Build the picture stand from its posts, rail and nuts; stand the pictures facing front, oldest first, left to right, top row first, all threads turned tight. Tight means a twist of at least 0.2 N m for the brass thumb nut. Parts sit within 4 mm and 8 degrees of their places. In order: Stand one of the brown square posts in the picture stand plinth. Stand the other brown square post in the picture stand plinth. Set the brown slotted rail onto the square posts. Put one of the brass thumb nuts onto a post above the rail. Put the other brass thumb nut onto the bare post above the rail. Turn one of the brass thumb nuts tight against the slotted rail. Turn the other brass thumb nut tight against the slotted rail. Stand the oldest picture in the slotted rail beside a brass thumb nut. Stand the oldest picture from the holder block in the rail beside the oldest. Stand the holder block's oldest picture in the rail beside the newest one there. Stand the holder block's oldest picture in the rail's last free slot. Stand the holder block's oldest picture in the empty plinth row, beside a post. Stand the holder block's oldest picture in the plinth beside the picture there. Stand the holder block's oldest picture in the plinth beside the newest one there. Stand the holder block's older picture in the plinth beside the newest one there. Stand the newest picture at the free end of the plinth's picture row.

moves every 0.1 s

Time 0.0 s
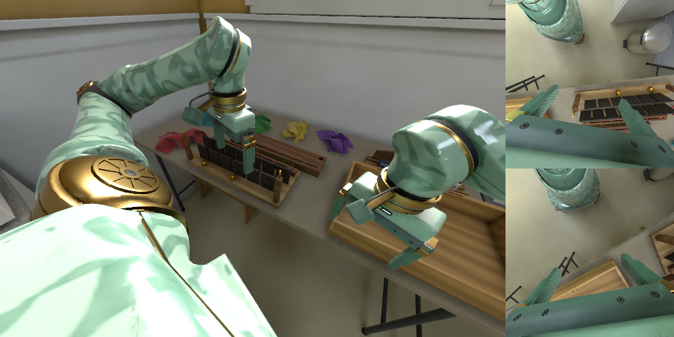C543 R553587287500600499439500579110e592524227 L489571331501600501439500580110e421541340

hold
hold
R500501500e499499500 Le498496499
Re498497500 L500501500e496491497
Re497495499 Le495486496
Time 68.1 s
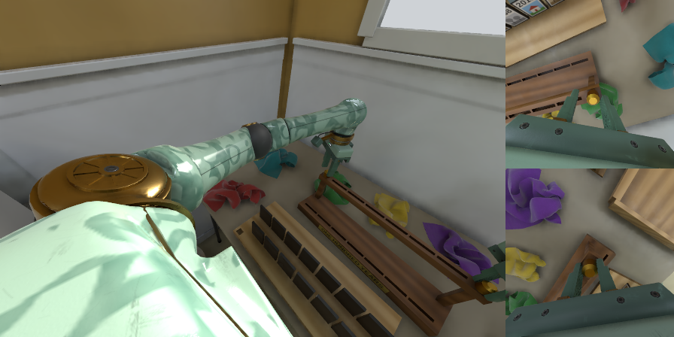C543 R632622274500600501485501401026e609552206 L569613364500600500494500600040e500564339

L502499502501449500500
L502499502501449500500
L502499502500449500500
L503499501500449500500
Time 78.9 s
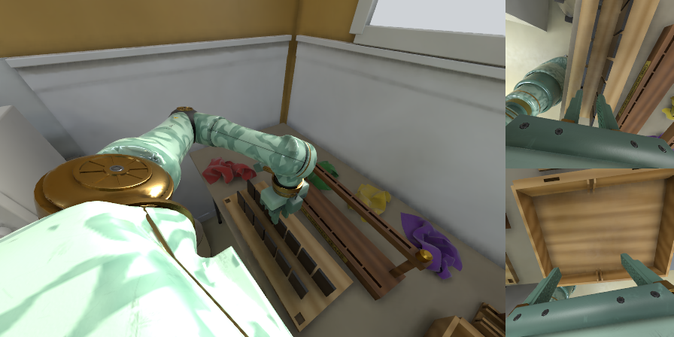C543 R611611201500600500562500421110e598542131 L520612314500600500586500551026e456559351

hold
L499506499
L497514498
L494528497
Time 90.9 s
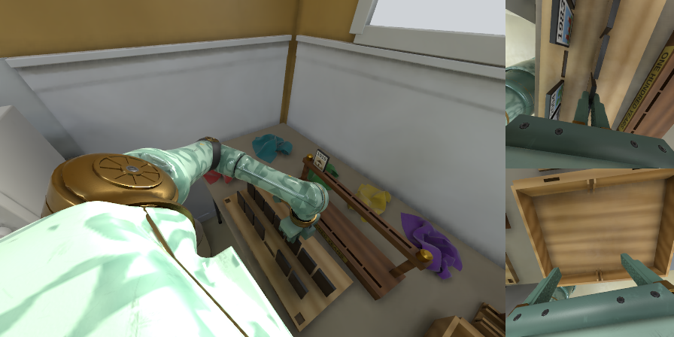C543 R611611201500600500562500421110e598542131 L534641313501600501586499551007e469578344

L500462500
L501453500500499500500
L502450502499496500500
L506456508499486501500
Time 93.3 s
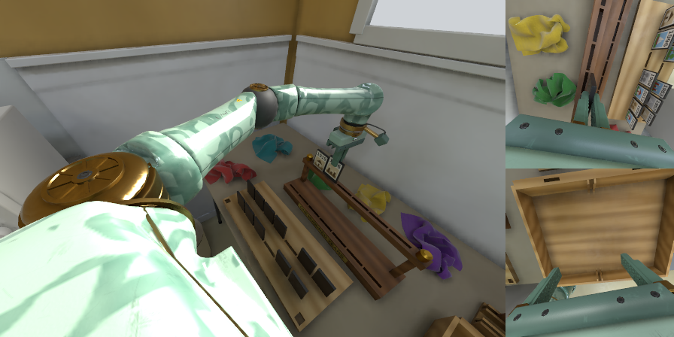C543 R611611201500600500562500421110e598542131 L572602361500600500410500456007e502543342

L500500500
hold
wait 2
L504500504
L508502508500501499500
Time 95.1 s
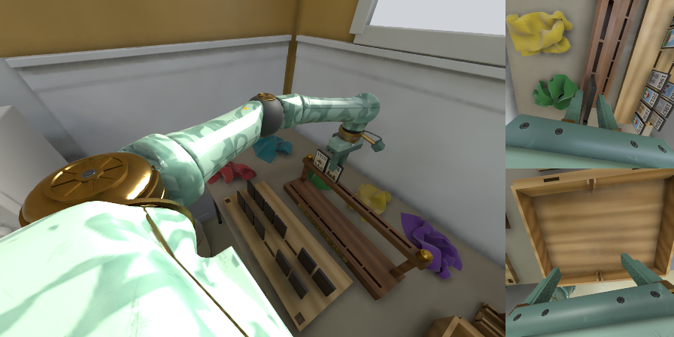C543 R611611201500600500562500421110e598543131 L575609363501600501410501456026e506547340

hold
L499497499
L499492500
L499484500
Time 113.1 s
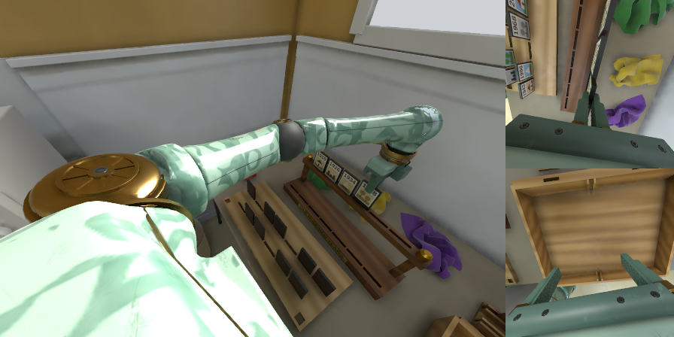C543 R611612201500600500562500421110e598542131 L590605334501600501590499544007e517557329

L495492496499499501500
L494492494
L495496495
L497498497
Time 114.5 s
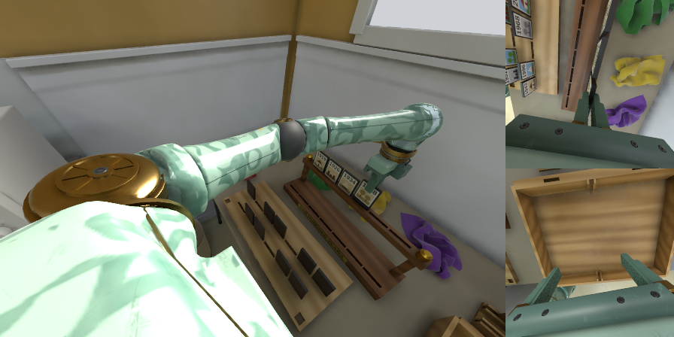C543 R611612201500600500562500421110e598542131 L589604334500600499589500545007e517556329

L499511499
L500510500
L500507500
L499504500
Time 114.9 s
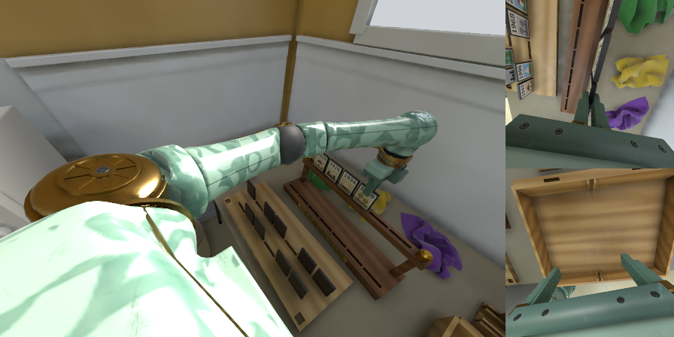C543 R611612201500600500562500421110e598543131 L590608334500600499590500545007e517559328

L499502500
hold
L500502500500500500500
hold
L499502500500500500519
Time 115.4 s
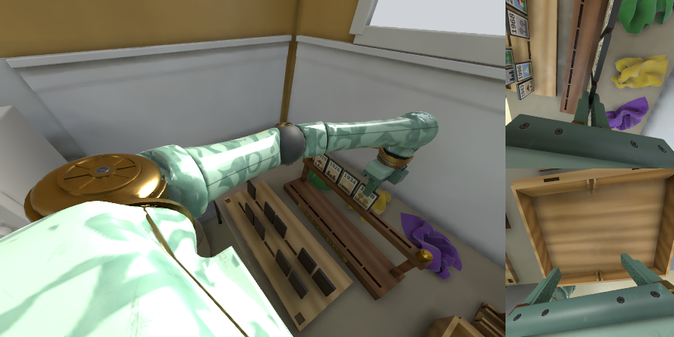C543 R611612201500600500562500421110e598543131 L590608334500600500590500545007e517559328

hold
hold
hold
L500498500
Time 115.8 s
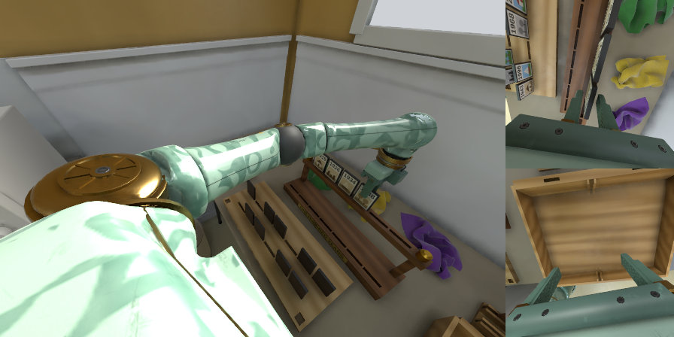C543 R611612201500600500562500421110e598542131 L589609334500600500590500545026e517559328

L500492500
L499484499
L495476494
L490474487
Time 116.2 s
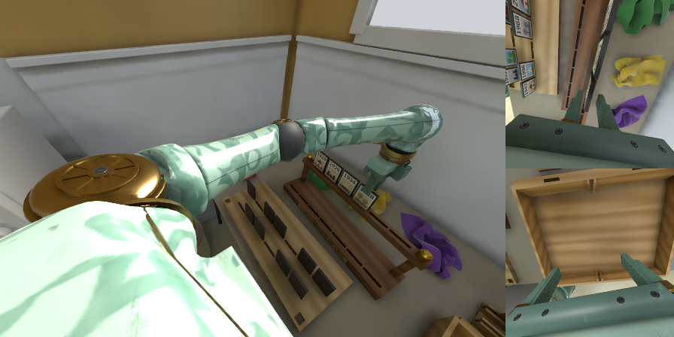C543 R611612201500600500562500421110e598542131 L589605333500600500590500545026e516556330

L482484476500499500500
L474498467
L469512462499498501500
L469521461499498501500
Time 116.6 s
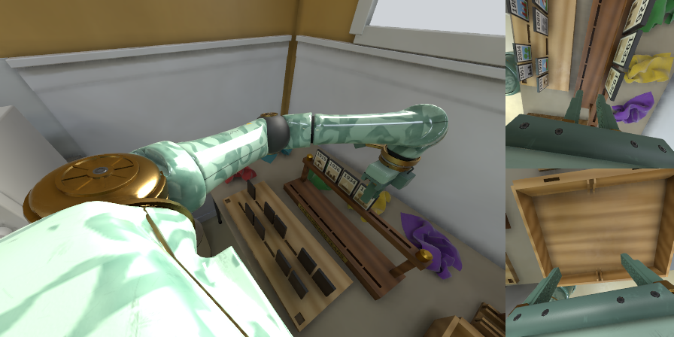C543 R611612201500600500562500421110e598543131 L581600323501600500589499546026e509557336

L471529462499498501500
L472534463500498501500
L472536464
L473536465499499501500
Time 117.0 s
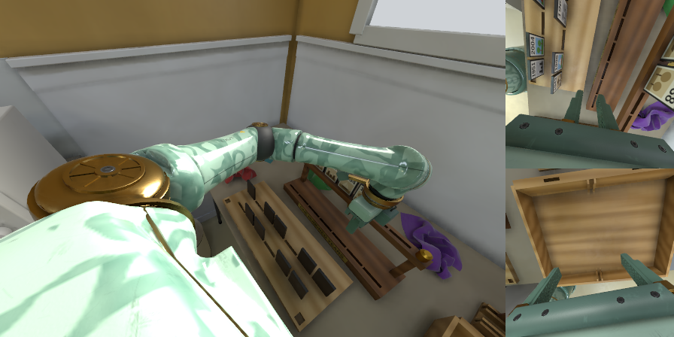C543 R611612201500600500562500421110e598542131 L568614305501600501588499548026e503565338

L473536465499498501500
L473535465e492527493
L475533467500499500500
L477531470500499500500
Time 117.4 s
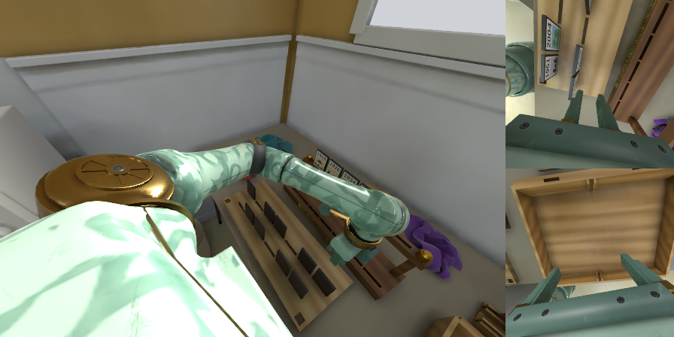C543 R611611201500600500562500421110e598542131 L557629291500600500586500550026e499575335

L482523477500499500500
L488515485
L494506493
L498502498
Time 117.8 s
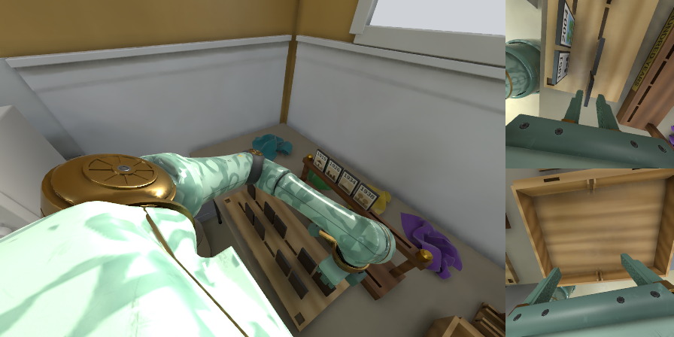C543 R611611201500600500562500421110e598542131 L552636284500600500586500551026e498580333

hold
hold
hold
L500503500
L500507500
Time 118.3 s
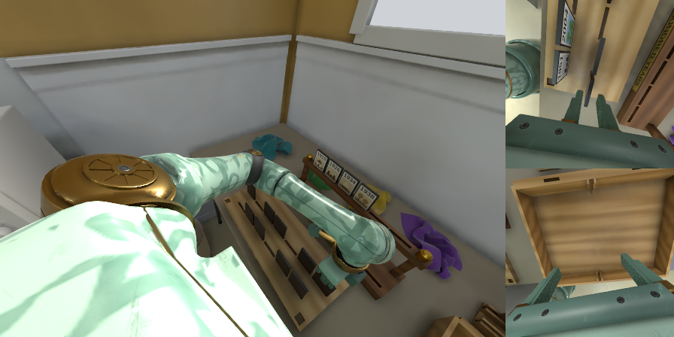C543 R611611201500600500562500421110e598542131 L552637284500600500586500551026e498581333

L499513499
L499517499501500499500
L499516499
L500510499500500499474
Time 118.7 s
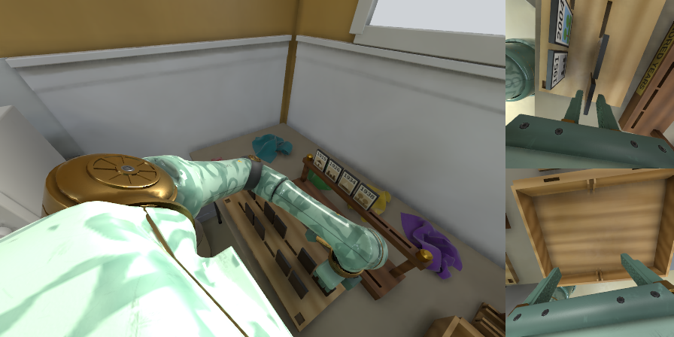C543 R611611201500600500562500421110e598542131 L552643284501600501586499551026e497584331

L500505500
hold
hold
L499500500
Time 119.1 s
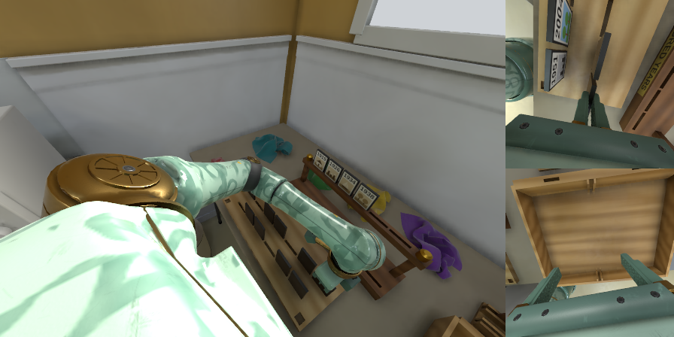C543 R611611201500600500562500421110e598542131 L552644284501600500586499551007e496585331

L499497500
L500490500
L500476500
L500464500500499500500
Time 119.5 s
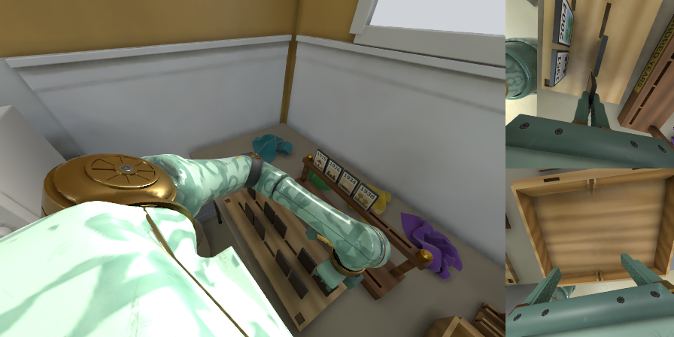C543 R611611201500600500562500421110e598542131 L552639284502600500586498551007e497582332

L502455502500495501500
L506451505500488501500e514467510
L512450510500476501500e514463509
L518452513500464500500
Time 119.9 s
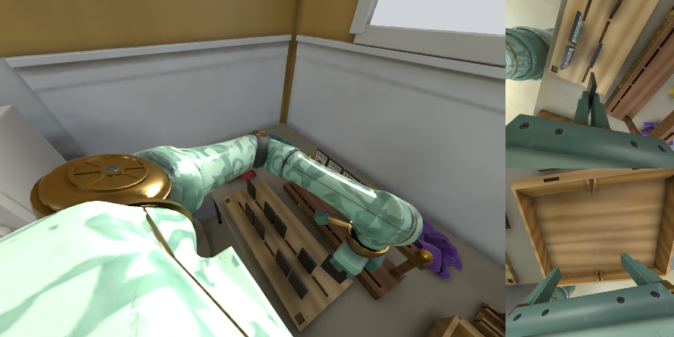C543 R611611201500600500562500421110e598542131 L554620286501600501575499566007e502569337

L522454516500456500500
L523458518500452500500
L524466518500450500500
L524476518500450500500e508473498
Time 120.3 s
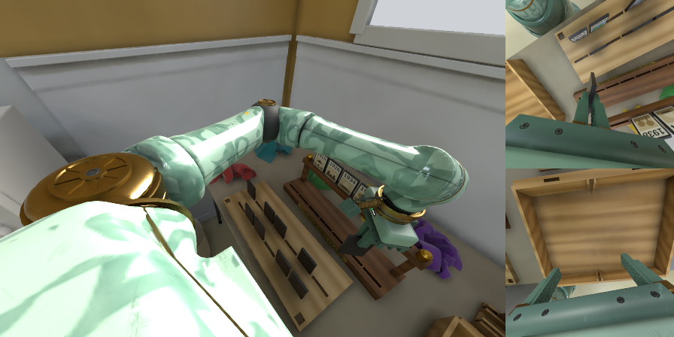C543 R611611201500600500562500421110e598542131 L564603293501600501518499598007e507550339

L524488518500451500500
L524497519500451500500
L524502519500451500500
L524502518500450499500
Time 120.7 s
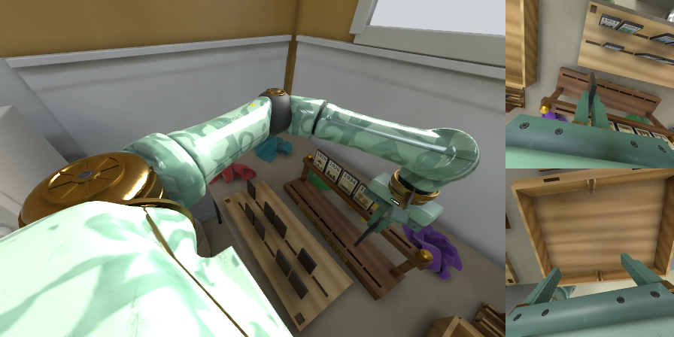C543 R611611201500600500562500421110e598542131 L574600301500600500449500586007e511544336

L523502518500450499500
L523502518501451500500
L523503518501451500500e513496489
L524502518501451500500
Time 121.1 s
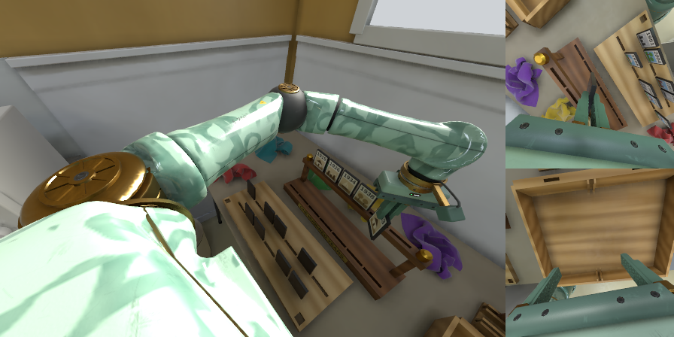C543 R611611201500600500562500421110e598542131 L585601309500600500402500522007e516540332

L523502517500452500500
L521502516500456500500
L517502513501465499500
L512501509501475499500
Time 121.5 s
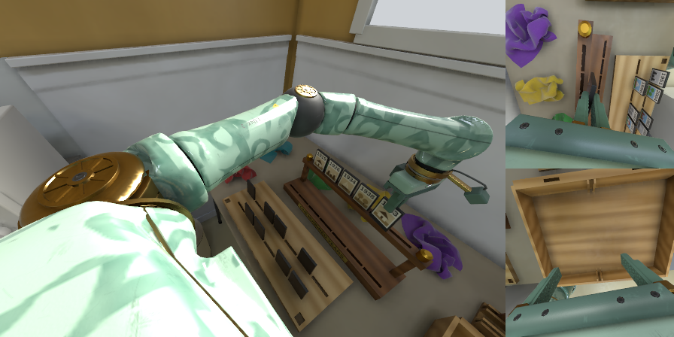C543 R611611201500600500562500421110e598542131 L593602316500600500407500465007e521539326

L506500505500485500500
L502500502500493500500
hold
L500500500
L500500500500500500500
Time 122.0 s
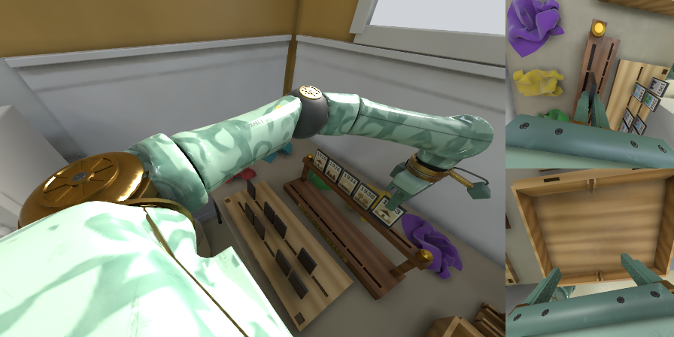C543 R611611201500600500562500421110e598542131 L595602317500600500411500455007e523539325

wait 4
L499499499
hold
hold
hold
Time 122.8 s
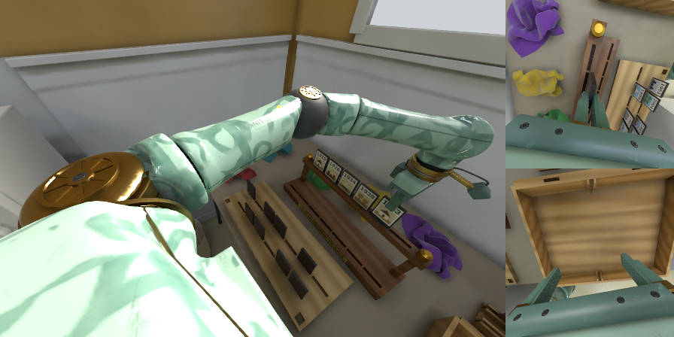C543 R611611201500600500562500421110e598542131 L595602317500600500411500455007e523539325

L503500504
L506501508501501500500
L504504506
L501506502
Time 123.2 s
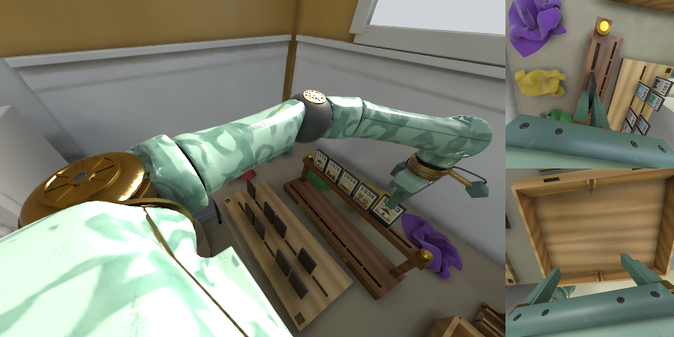C543 R611611201500600500562500421110e598542131 L596603319500600501410500456007e524540323

L499509500
L499511500
L499510500
L499508500
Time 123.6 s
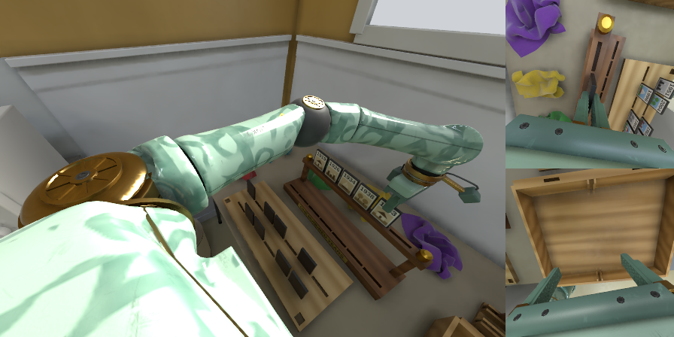C543 R611611201500600500562500421110e598542130 L596608319500600501410501456007e524543323

hold
L499502499
hold
hold
hold
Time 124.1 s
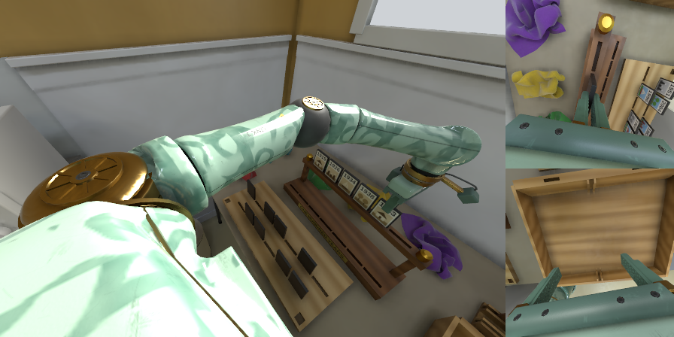C543 R611611201500600500562500421110e598542131 L596608319500600501410501456007e524543323

hold
L499502500500500500519
hold
hold
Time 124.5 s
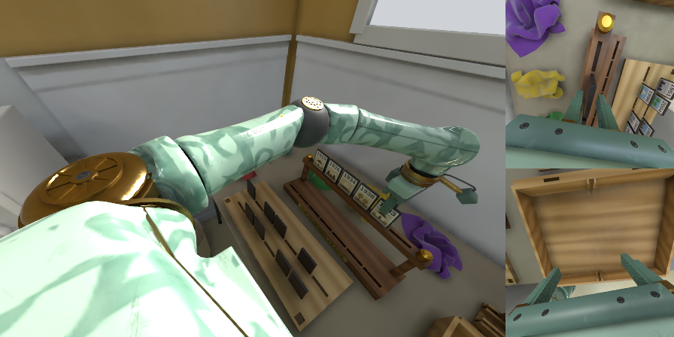C543 R611611201500600500562500421110e598542131 L596608319501600501410501456026e524543323

hold
L500495499
L500488499
L498480498500503500500
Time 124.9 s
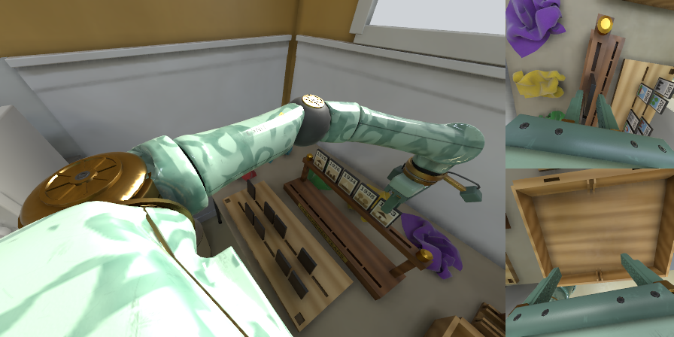C543 R611611201500600500562500421110e598542131 L596605319500600501410501456026e524542323

L493473497500509500500
L485476492500519500500
L475487486500532500500
L468499482499543501500
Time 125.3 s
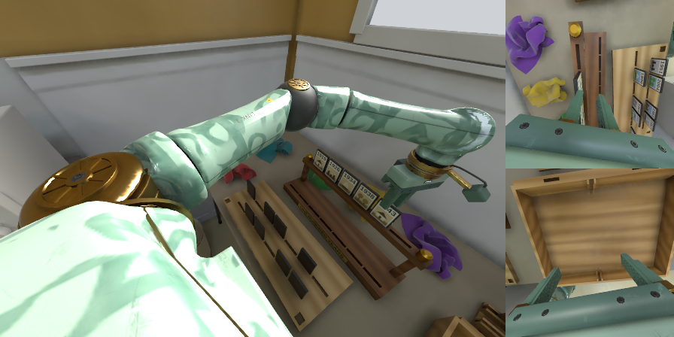C543 R611611201500600500562500421110e598542131 L589598314501600501401501489026e519537329

L464505481499549501500
L463510479500550501500
L463516478500550501500
L463522479499551501500
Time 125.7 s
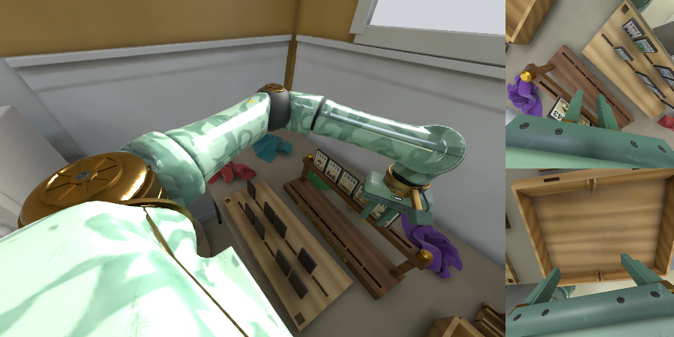C543 R611611201500600500562500421110e598542131 L574603306501600501418500558026e510542337

L463527479499551501500
L463529479499551501500
L463529479499550500500
L463529479499550500500
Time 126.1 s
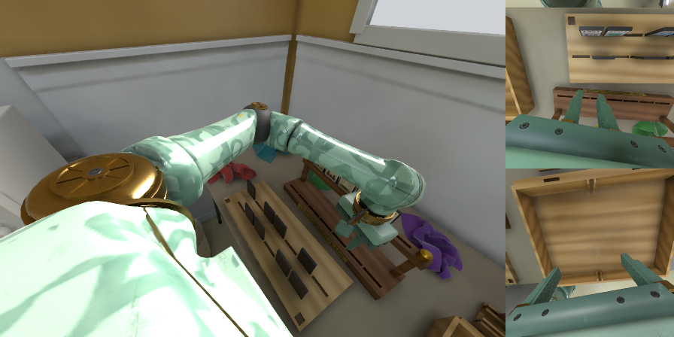C543 R611611201500600500562500421110e598542131 L559615297501600500478500598026e502553341

L463529479500550501500
L463529479500550501500e484531500
L463529479499550501500
L464528480499549500500
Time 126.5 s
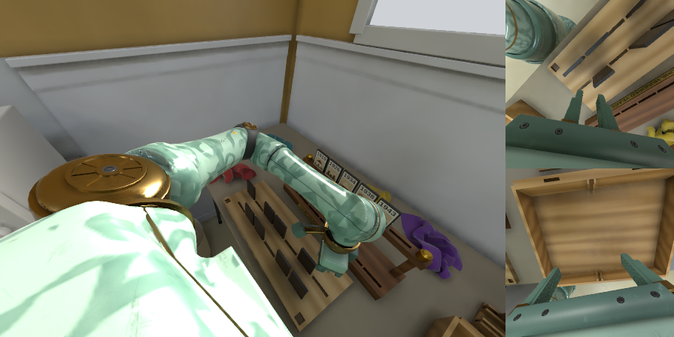C543 R611611201500600500562500421110e598542131 L544627289500600500549500587026e495566342

L466527481499547500500
L472522484500539500500
L481515488500527500500
L489508494500515500500
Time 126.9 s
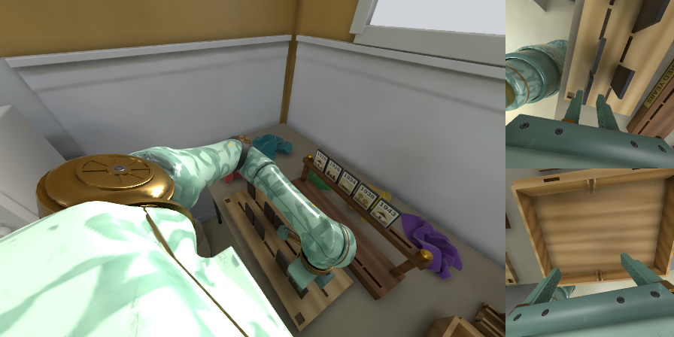C543 R611611201500600500562500421110e598542131 L534636283500600500585500553026e490574341

hold
hold
L500499500
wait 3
L500503500
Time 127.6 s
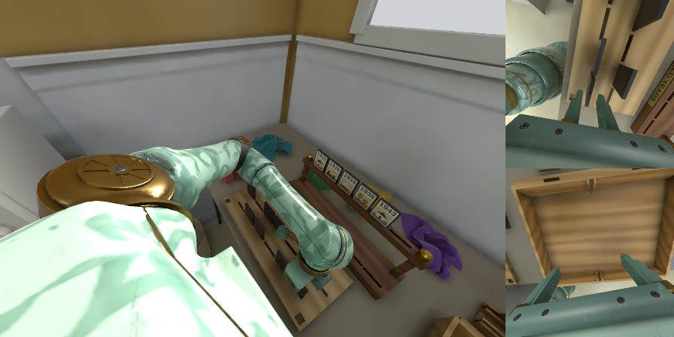C543 R611611201500600500562500421110e598542131 L533636283500600500586500552026e489575341

L500508500
L500514499
L500517499
L500515500501500499500
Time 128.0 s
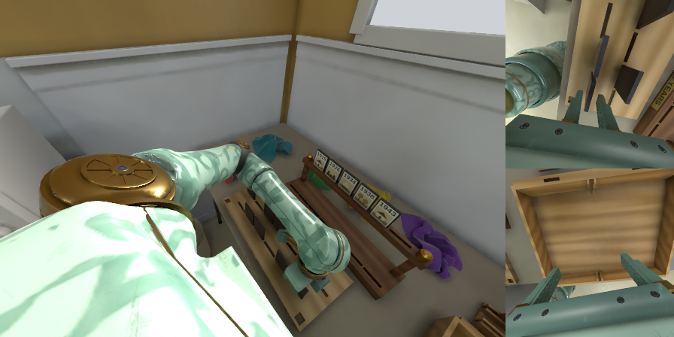C543 R611611201500600500562500421110e598542131 L533640283500600500586500552026e488578339

L499510500501500499474
L500505500
hold
hold
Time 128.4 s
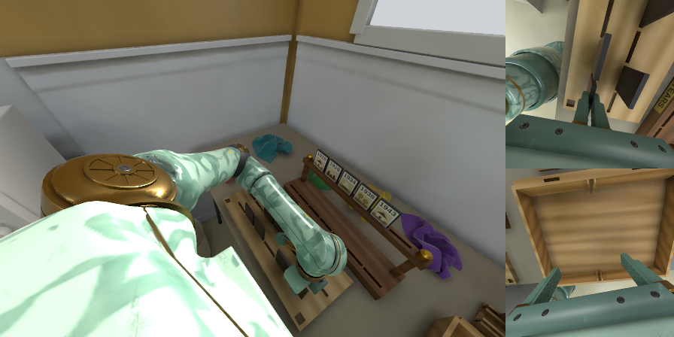C543 R611611201500600500562500421110e598542131 L533644283501600501586499552007e488580339

L500500500
L500496500
L501490500
L504478501500495500500
L510468503500488500500
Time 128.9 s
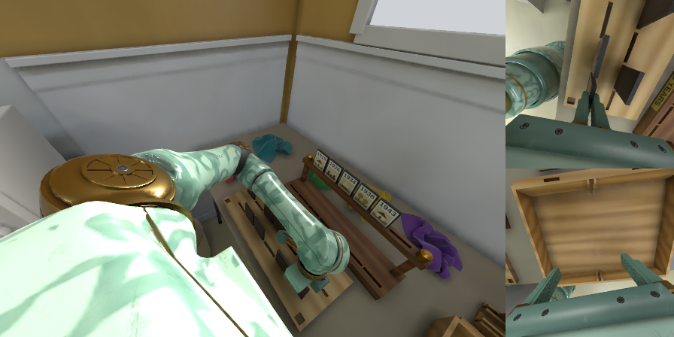C543 R611611201500600500562500421110e598542131 L534640283501600501584499554007e489577340

L519462505500476500500e516476504
L528461507500464500500
L534460509500457500500
L536461510500454500500
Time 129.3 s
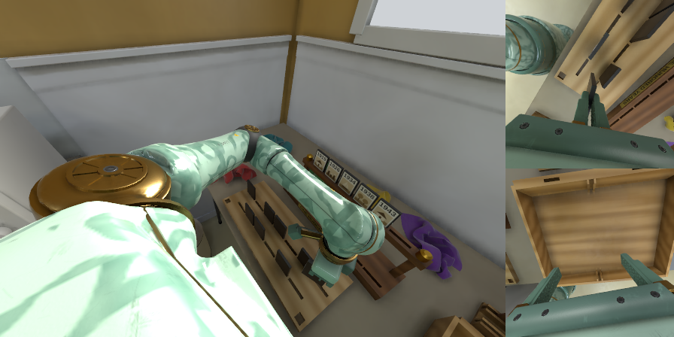C543 R611611201500600500562500421110e598543131 L542626285501600501558499581007e497565341

L537461510500453500500
L537462510500452500500
L537463510500453500500e519466494
L537465511500453499500e518469491
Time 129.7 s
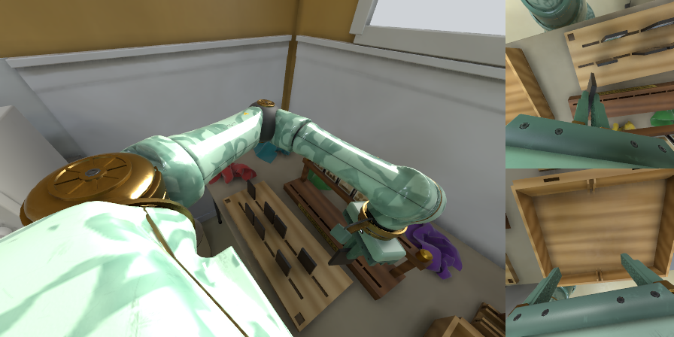C543 R611611201500600500562500421110e598542131 L560608290500600501485499599007e506549339

L537474511500452499500e517473489
L537484510500451500500e518478486
L537494510500451500500e521486483
L538500511501451500500e520491482
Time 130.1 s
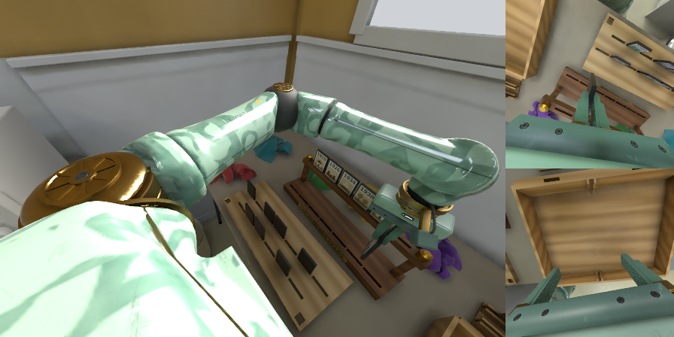C543 R611612201500600500562500421110e598543131 L575600294499600500424500566007e515540333

L539503511501451499500
L538504511501451499500
L537504510500451500500
L536504510500453500500
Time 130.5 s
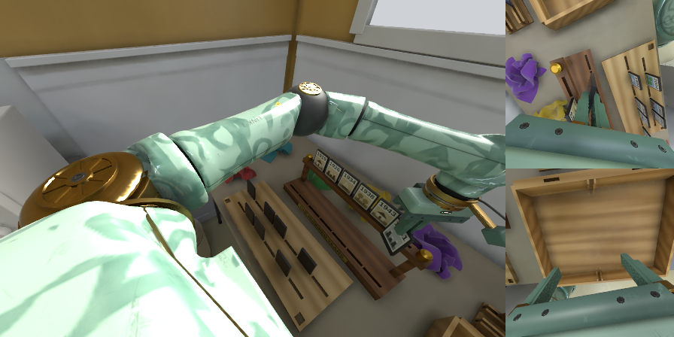C543 R611611201500600500562500421110e598542131 L589601298499600500400499509007e524538323

L530503509501462499500
L522503507501472499500
L512502504501483499500
L505502502501492500500
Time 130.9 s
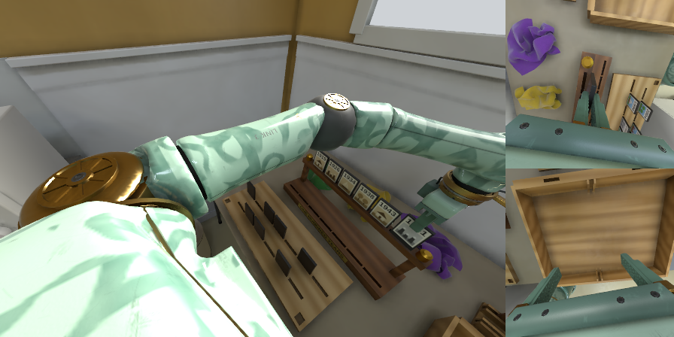C543 R611611201500600500562500421110e598542131 L601602302500600500410500457007e530539314

hold
hold
L499500500500500500500
hold
hold
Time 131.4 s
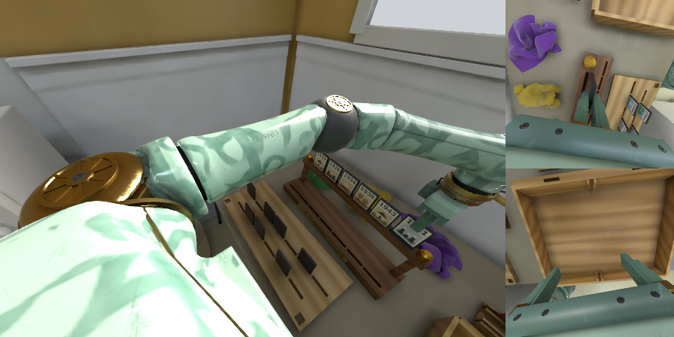C543 R611611201500600500562500421110e598542131 L602602302500600500411500455007e531539313

L503501504500500499500
L507502508
L505504506
L501507502
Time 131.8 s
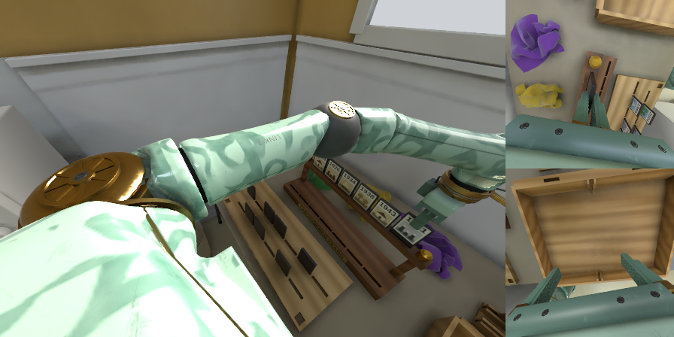C543 R611611201500600500562500421110e598542131 L604604304501600500411500455007e531540312

L499510500
L499511500
L500510500
L500507499
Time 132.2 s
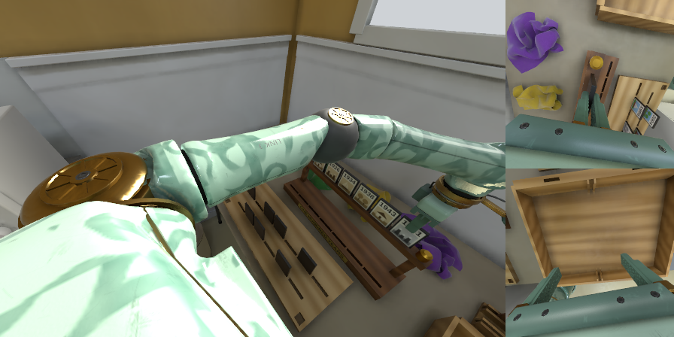C543 R611611201500600500562500421110e598542131 L604608304501600500411501455007e532543312

L500504499
L499503499
hold
hold
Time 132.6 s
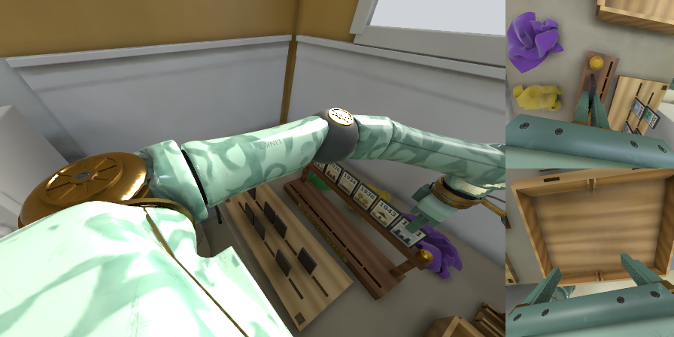C543 R611611201500600500562500421110e598542131 L604608304501600500411501455007e532543312

hold
hold
hold
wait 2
L499503500500500500519
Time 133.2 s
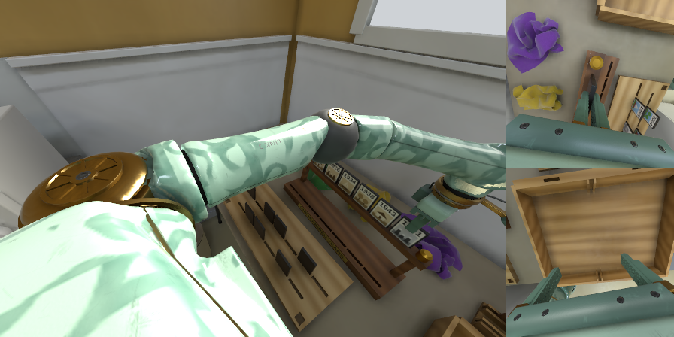C543 R611611201500600500562500421110e598542131 L604608304501600500411501455007e532543312

hold
hold
hold
L500497499
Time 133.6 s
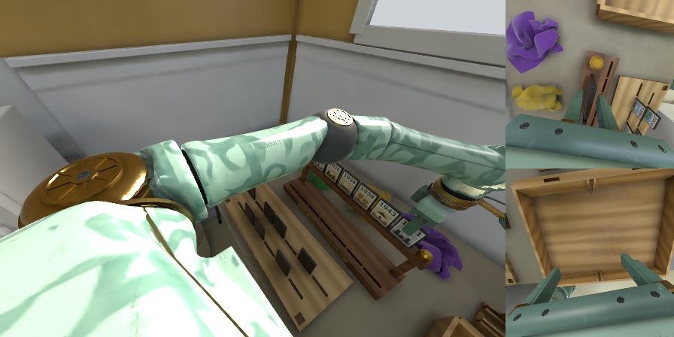C543 R611611201500600500562500421110e598542131 L604609304501600500411501455026e532544312

L500490499
L498483500500502500500
L492476503500506500500
L483477506500513500500
